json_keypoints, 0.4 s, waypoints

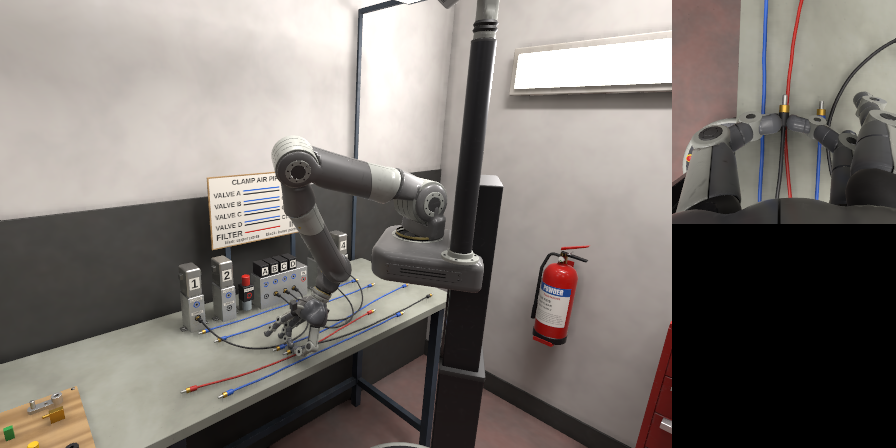R 394 151 32, 35 36 -86, 83 -54 12, 6, tips 0 -15 158, 30 98 175, 0 14 161, -30 100 174. Base. Camera -36 1106 720, 29 -92 -27, -95 -30 2
{"arm": {"points": [351.2, 107.8, 135.1, 383.0, 158.0, 30.0, 404.4, 144.2, 33.1], "thumb": [0.0, -15.3, 158.2], "index": [30.3, 98.2, 174.8], "middle": [0.0, 13.6, 161.2], "ring": [-30.3, 99.6, 174.4]}, "base": [0.0, 0.0, 0.000]}

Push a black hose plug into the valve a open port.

{"arm": {"points": [374.0, 123.2, 133.2, 411.3, 170.2, 28.8, 427.5, 158.6, 31.3], "thumb": [0.0, -4.9, 151.4], "index": [30.3, 94.9, 176.3], "middle": [0.0, -5.2, 150.0], "ring": [-30.3, 94.9, 175.7]}}
